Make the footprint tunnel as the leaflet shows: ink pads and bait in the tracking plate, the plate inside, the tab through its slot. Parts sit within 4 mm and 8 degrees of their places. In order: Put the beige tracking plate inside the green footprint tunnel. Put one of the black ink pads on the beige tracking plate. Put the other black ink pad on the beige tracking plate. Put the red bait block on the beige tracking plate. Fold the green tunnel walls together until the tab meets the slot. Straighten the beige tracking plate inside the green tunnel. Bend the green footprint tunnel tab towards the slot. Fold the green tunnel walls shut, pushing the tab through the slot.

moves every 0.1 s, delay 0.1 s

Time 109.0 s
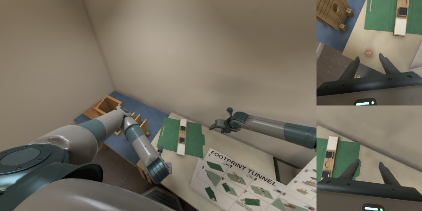C546 R604678353502594535597507475077e640575265 L494686294500596529600500501076e441619339

L498522505500499500497
L497532508
L497535509e488502498
L497533509
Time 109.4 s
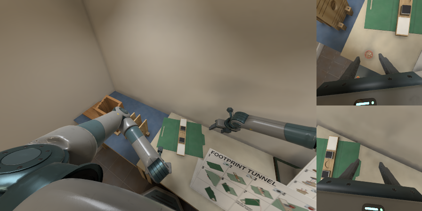C546 R604678353502594535597507475077e640575265 L494692296499596529600500502073e438620339

L498528508
L498518505
hold
hold
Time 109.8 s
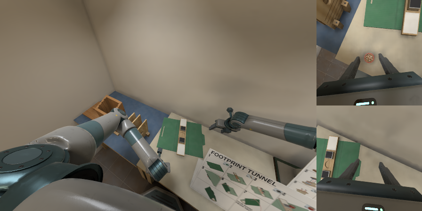C546 R604679353502594535597507475077e640575265 L493702299499596529600500502073e435621337

hold
hold
L500499500500500500460
L500499500500500500460
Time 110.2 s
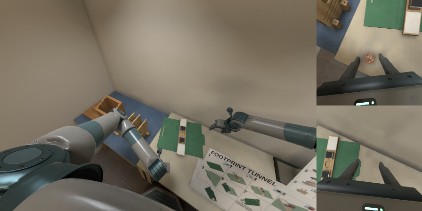C546 R604679353502594535597507475077e640575265 L493702299499596529600500502059e435621337

L500499500500500500460
L499499499500500500490
L499499499500500500490
L499499499500500500490
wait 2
L500491499
L500477498
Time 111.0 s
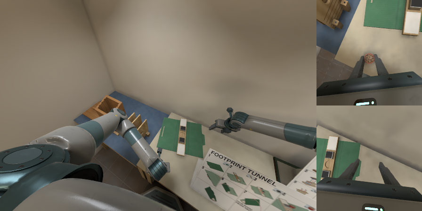C546 R604679353502594535597507475077e640575265 L493702299499596529600500502038e435621337

L505465504500501500500e508484512
L514460514500504500500e513474519
L526467529500507500500e516466523
L536479540500509500500e515465523
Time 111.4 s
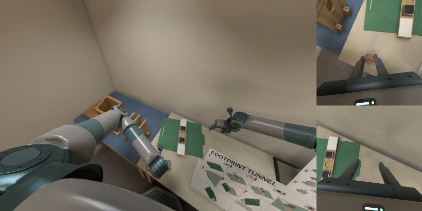C546 R604678353502594535597507475077e640575265 L496691302500596529600500499038e438614343

L542490548500511500500e514466520
L544496551500512500500e514468517
L544498552500512499500e514470515
L544498552500512499500e514472513
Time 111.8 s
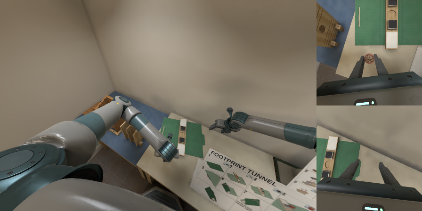C546 R603679353502594535597507475077e640575265 L510688318503596529599501487038e444603349

L544498552500512499500e515475511
L544497552500512499500e517477509
L544497552501512499500e519480507
L544498552501512499500e521482505
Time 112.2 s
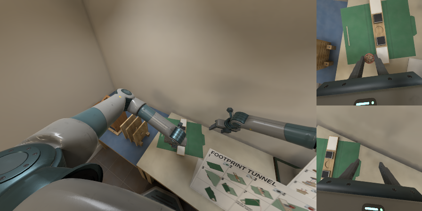C546 R603679353502594535597507475077e640575265 L524688333506596528597501474038e448597351

L543499551501511499500e523485503
L542502549500511499500e525490500
L534511540500509499500e522498497
L521522526
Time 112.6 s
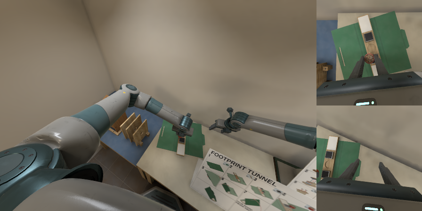C546 R603678353502594535597507475077e640574265 L539688351510596527592501462038e456591353

L509525512501503499500
L502518503
hold
L499501499
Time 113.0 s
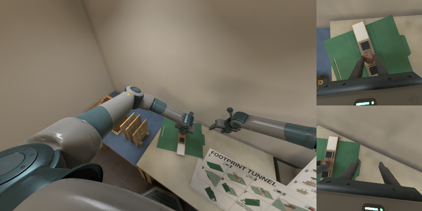C546 R603678353502594535597507475077e640574265 L545696358512596526590501457038e460595350

hold
hold
L498505499
L497510499
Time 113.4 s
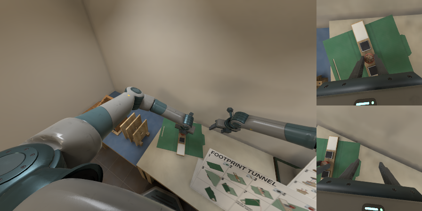C546 R603678353502594535597507475077e640574265 L545696358512596527590501457038e461595350

L497513498
L498511499
L499507499
hold
